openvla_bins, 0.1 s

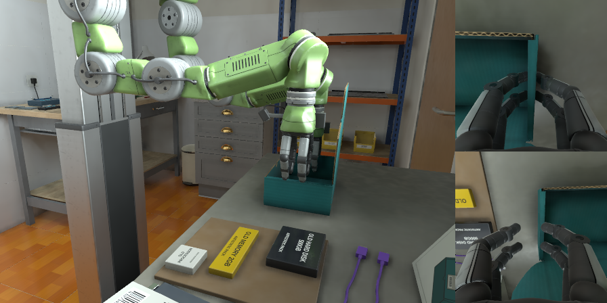R 153 45 724, -1 96 26, 37 -24 90, 32, tips 19 -24 146, 18 24 147, -18 24 146, -18 -24 147. L 243 42 967, -1 96 27, 37 -25 90, 3, tips 18 10 146, 18 -9 146, -18 -9 146, -18 10 146. Base. Camera 1189, 1 -96 -27

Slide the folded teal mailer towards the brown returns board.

129 129 128 128 128 128 66 128 128 128 128 128 128 128 128 128 128 128 128 129 129 128 128 128 128 0 128 128 128 128 128 128 128 128 128 128 128 128 128 128 128
